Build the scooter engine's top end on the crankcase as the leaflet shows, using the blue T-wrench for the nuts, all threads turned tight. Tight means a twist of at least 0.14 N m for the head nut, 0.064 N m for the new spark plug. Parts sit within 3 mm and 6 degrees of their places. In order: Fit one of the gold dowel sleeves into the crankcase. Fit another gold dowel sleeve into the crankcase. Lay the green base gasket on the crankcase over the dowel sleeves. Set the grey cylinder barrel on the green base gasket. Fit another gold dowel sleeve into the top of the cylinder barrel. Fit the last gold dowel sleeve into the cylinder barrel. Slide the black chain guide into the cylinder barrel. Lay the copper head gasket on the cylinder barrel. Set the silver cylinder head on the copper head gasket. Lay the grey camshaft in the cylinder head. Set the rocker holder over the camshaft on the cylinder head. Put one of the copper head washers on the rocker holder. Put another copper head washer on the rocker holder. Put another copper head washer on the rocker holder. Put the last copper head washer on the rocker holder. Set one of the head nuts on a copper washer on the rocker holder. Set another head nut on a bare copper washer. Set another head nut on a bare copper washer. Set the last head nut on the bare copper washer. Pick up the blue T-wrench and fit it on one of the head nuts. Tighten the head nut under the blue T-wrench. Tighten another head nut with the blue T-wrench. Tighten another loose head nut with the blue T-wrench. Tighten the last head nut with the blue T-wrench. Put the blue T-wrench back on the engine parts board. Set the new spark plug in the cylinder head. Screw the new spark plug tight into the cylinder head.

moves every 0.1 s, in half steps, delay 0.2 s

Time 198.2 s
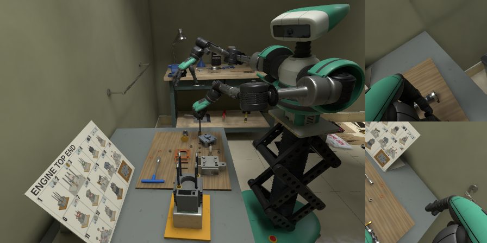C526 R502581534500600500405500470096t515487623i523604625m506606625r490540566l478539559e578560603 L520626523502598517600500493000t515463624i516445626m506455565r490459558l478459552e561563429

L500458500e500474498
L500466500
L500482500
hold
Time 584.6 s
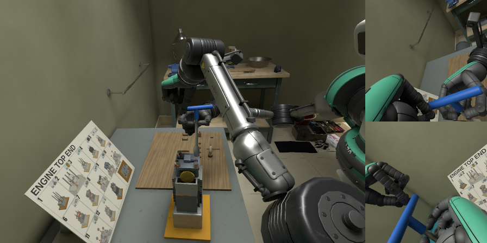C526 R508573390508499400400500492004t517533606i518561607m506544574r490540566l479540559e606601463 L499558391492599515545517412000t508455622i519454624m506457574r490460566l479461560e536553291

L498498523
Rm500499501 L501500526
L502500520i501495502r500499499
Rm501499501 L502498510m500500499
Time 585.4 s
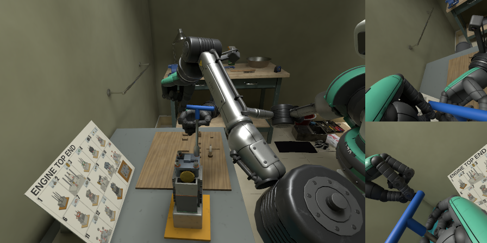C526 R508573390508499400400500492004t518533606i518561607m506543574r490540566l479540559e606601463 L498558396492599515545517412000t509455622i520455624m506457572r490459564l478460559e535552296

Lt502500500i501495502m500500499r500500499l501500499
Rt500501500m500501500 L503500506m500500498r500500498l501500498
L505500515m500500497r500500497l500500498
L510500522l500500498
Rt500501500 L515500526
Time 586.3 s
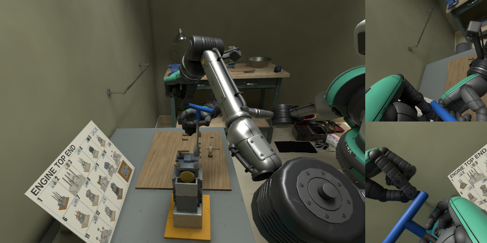C526 R508573390508499400400500492004t518533607i518561607m507544575r490540566l479540559e606601463 L500558401492599515545517412000t509455621i521456623m506457569r490459561l479460556e535552299

hold
L500498498r500499499
L493496487
Rt500502498 L490482478i501495502
L489456476e504478491
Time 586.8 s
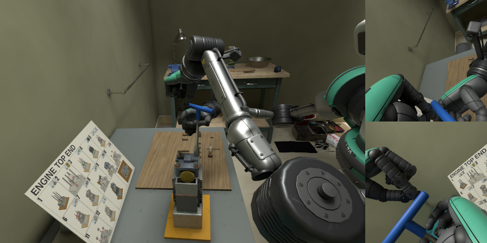C526 R508573390508499400400500492004t518533607i518561607m507544575r490540566l479540559e606601463 L500558400492599515545517412000t509455621i521455624m506456568r490459561l478459555e535552298

R500500500500496500500 L488454459e505478483
R500500502500490500500t500500499m499499500 L481478432t502495498i501506498e506498458
R498500502502486500500 L473504413t504480491i504521489e509516439
R498498500502484500500 L470518406t506468481i506531478m500500498r499500499l500500499e515522428
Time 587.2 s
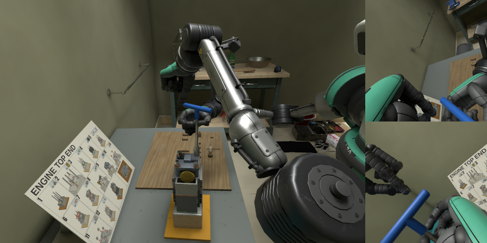C526 R508573391510499401401500490003t518534606i518561607m507544575r490540566l479540559e605601462 L497551393492599515545517412000t510455621i522451625m506456568r490458560l478459555e536550293

R500498500500488500500t500500501 L470522406t505478487i508522485m500500497r499500497l500499498
Rt500499501 L473522411t505491495i505503498m500500497
L478518427t503502501i503491507m500500497r500499497l500499498
L485512444t502509504i502484509m500500497l500499498
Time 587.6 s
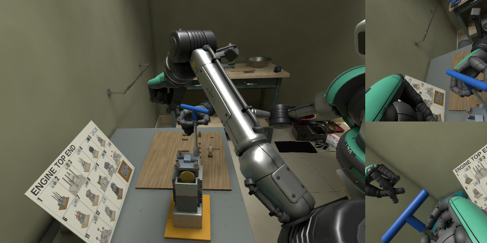C526 R508573391519500402402501481003t517534606i518561607m506543575r490540566l479540559e602601460 L491554373492598515545517412000t508443615i521470615m506454566r490458558l478459553e539555278

L491508465t502513506i503483508r500499498l500499498
L495504487t501511505m500501499r500499500l501501500
Lt502493496i502507496m500502502r500500502l501502502
Lt505474486i504527483
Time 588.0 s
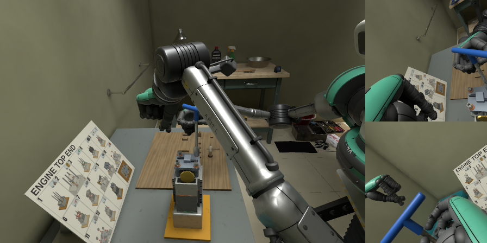C526 R509573391519500402402500481003t517533606i518561607m506543575r490540566l479540559e602601460 L488557362492599515545517412000t510453620i523452625m506454564r490457556l478457551e542557273

Lt506468481i502530480m500500501l501500500
Lt505481490i506516489m500499498r500499498l500499498
Lt505492496i506505497m500499498
Lt504500500i501498501m500499498r500499498l500499498
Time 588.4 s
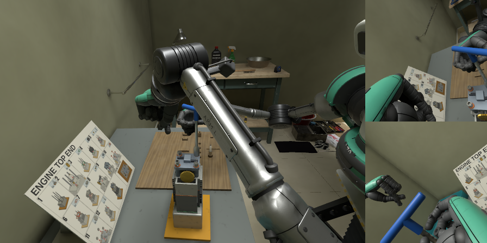C526 R509573391519500402402500481003t517533606i518561607m506543575r490540566l479540559e602601460 L488557362492599515545517412000t509442615i520468616m506454564r490458558l479459552e541557274

Lt503507503i502489506r500499498l500499498
Lt502515507i502482509m500500498r500499498
Lt501520508i501479509m500503502r500501502l501501502
R500498498 Lt501519505i501488504m500504511r500504510l501503509
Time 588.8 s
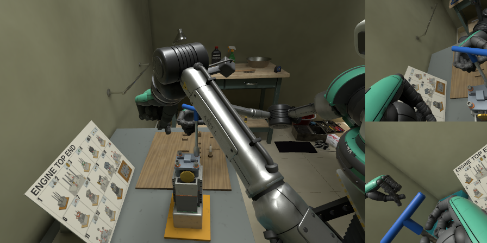C526 R509573391519500402402500481003t517533606i518561607m506543575r490540566l479540559e602601460 L488557362492599515545517412000t509443615i520465618m506452563r490456555l478458550e541557274

R501500496 Lt501516503i500492502m500503512r500503511l501503510
Lt501505501i499499500m500501508
Lt502501501
R500498500t500501500i500499500 Li498502500
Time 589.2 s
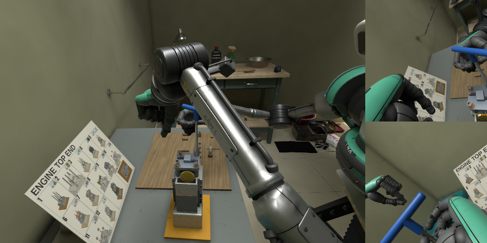C526 R509573391519500402402500481003t517533606i518561607m506543575r490540566l479540559e602601460 L488557362492599515545517412001t510467623i521445626m506457573r490460565l479461559e541557274

Rt500505500i500496500 Lt502498501i498502500
Ri500496500 Lt502497500
Ri500495500 Li499502499
Rt500498499i500499499 Lt501497500
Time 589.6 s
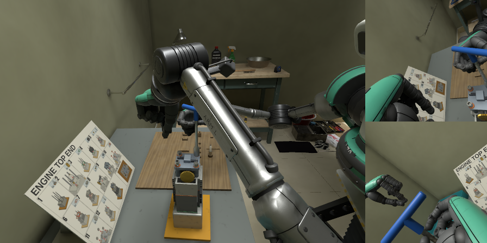C526 R509573391519500402402500481000t517536606i518559608m506543574r490540566l479540559e602601460 L488557362492599515545517412000t513466624i519447626m506457575r490459566l479461560e541557274

Rt501507494i502491494m501501498r500500498l500500499 Li499501500
Rt503516489i504484489m501500497r500500497l500500497 Lt501497500
Rt503520488i504482488m500500497r500500497 Lt501496501i499501500
Rt503518489m500500497r500500497l501500498
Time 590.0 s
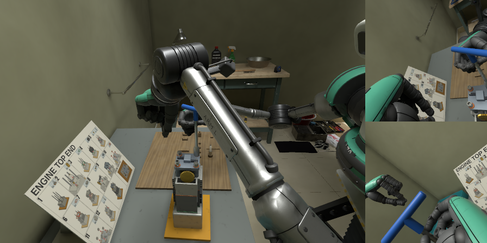C526 R509573391519500402402500481000t518537605i519556606m506543573r490540565l479540558e602601460 L488557362492599515545517412000t514462624i518448626m506457575r490459566l479461560e541557274

R500496500t503519489i504482489m500500497r500500497l501501498 Lt501495500
R500490500m500500497r500500497l501501498 Lt503483493i503518493m500500498r500500499l500500499
R502490500i504482488m500500497r500500497l500500498 Lt502485494i503517494m500500497r500500497l501500497
R502494500t503519488i504482487m500500497r500500497l500500498 Lt501494497i501508497m500500497
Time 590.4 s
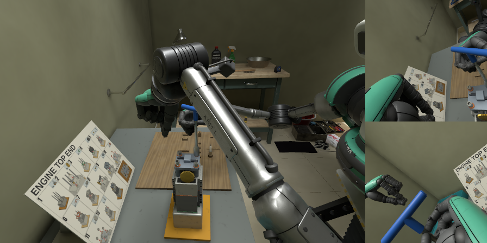C526 R508573391519500402402501481000t518538605i519555607m507543569r490540561l479540555e602600460 L488557362492599515545517412000t514459625i517448626m506457574r490459566l479461560e541557274

Lt500499500i500498501m500500497r500500497l501500497
Rm500500497r500501498l500501498 Lt501497499i501499500l500499498
Lt501494498i501504499m500500498
R500492500 Lr500499499
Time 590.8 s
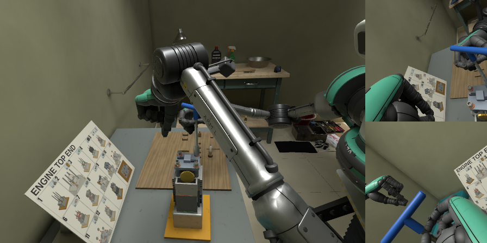C526 R509572391519500402402501481000t518538605i519555607m507543566r490540558l479541553e602600460 L488557362492599515545517412000t514460625i517448626m506457570r490460562l479461556e541557274

R500484500m500501499r499501499l500501499
R500476498500500502500
R500472498 Lm500500499
R490476490500506502500m500501500r500502499
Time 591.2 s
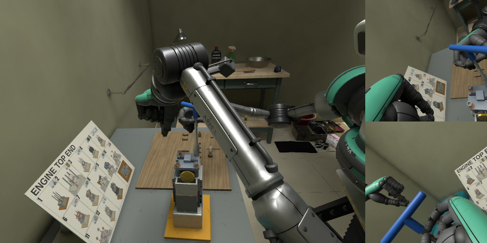C526 R508571391519500402402500481000t518538605i519555607m507544563r490541557l478542551e601600461 L488557362492599515545517412000t514459624i517449626m506457569r490459561l479460555e541557274

R476486480498514502500 Lt501496499i501504499
R468496471498520502500 Lr500500499
R464500470498522502500
R464498470498522502500
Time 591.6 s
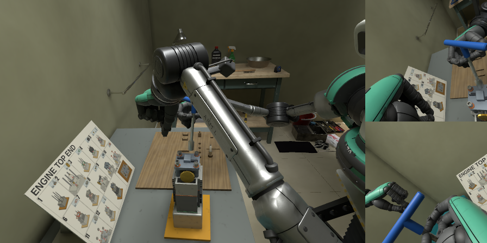C526 R505566388513499401401499487000t517538605i519555607m507545563r490543556l478542551e599598460 L488557362492599515545517412000t514460624i518449626m506457568r490459561l479460555e541557274

R464498470500522502500e485484499 Lt501496498
R468498473500520502500 Li501503499
R474498479498518502500
R485500485
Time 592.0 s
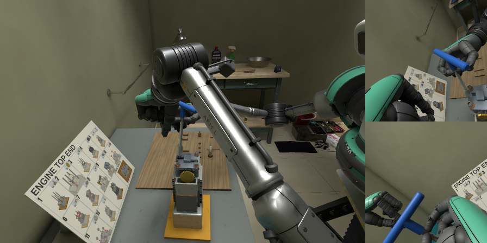C526 R496566381497499400400497503000t517538605i519555607m507545563r490543556l478542551e596596458 L488557362492599515545517412000t514460624i518449626m506457568r490459561l479460555e541557274

R495498495500504500500
Li500501499
hold
Lt500496499i499500500m500500501r500500501
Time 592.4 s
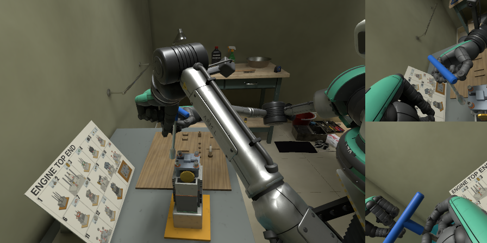C526 R493566378491498400400496509000t517538605i519555607m507545563r490543556l478542551e595595458 L488557362492599515545517412000t514461624i519450625m506457568r490459561l479460555e541557274

hold
hold
R500502500501500496500 Li501502499
R500504498500500490500 Li501502499r499500499
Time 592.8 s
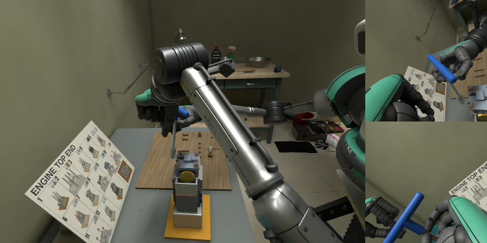C526 R493566379491498400401496509000t517538605i519555607m507545563r490543556l478542551e595595458 L488557362492599515545517412000t514460624i518449626m506457569r490459561l479460555e542557274

R502506498499498486500 Lm500500499
R504506497499498486500 Lt501497499i500499500m500499500r499500500
R502506498500498488500 Lm500500501r500500501l500500501
R502506498500498490500
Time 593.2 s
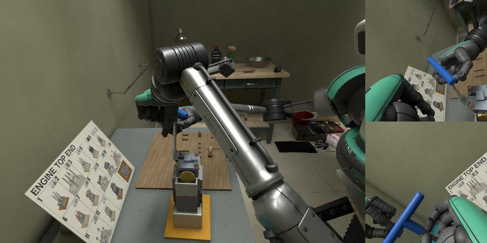C526 R493568378491499400401505509000t517539605i519555607m507545563r490543556l478542551e594593460 L488557362492599515545517412000t514461624i519451625m506456569r490459561l479460555e542557274

R502502498501498494500 Lm500500501r500500501
hold
R500498500
hold
